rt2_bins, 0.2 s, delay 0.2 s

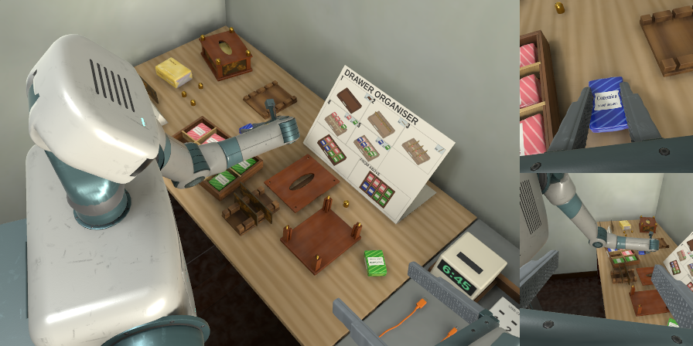R 387 -153 581, -22 91 -34, 97 19 -14, 128. L 456 718 30, -22 73 -64, 96 28 0, 38. Base. Camera 134 -376 1205, 20 60 -78, 95 -31 0

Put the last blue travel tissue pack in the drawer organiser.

0 128 128 128 128 128 128 0 126 139 160 126 128 108 181 128 128 128
